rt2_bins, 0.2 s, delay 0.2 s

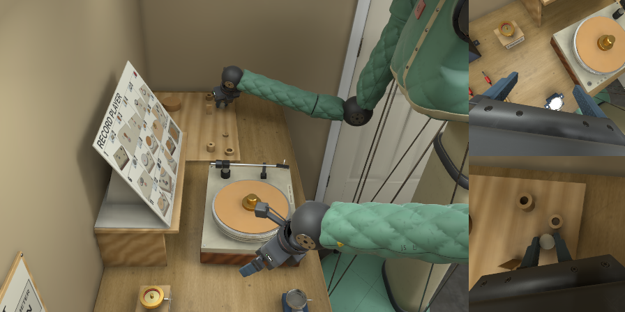R 705 -460 848, 21 -44 -87, -90 -43 0, 29. L 565 514 1050, 37 -33 -87, -67 -75 0, 110. Base. Camera 640 1101 1790, 0 -79 -62, -100 -3 4

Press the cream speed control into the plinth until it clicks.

0 128 128 128 128 128 128 255 128 128 128 128 128 128 0 128 128 128
